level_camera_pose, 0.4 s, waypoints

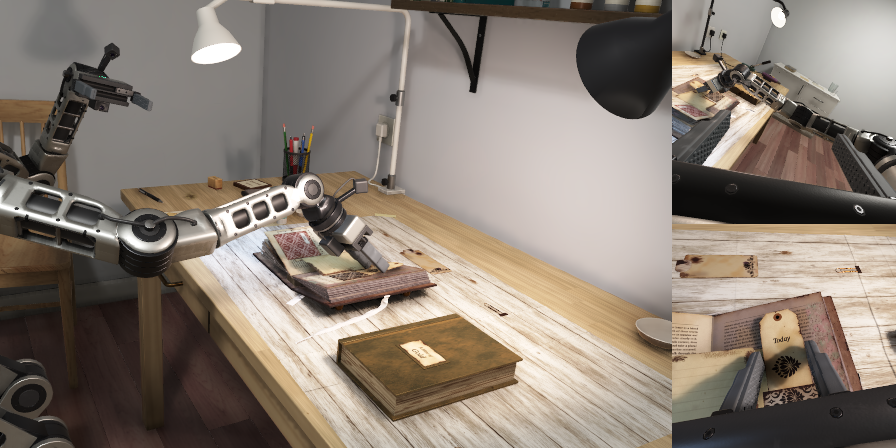R 106 458 1094, 69 70 20, 50 -26 -83, 45. L -426 212 1280, 65 7 -76, -72 -24 -65, 110. Camera 516, 2 33 94, 100 -7 0
R526615523569570520550474417045 L394553570565507424428476435110

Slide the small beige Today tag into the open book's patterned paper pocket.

R526615523568571517548474416044
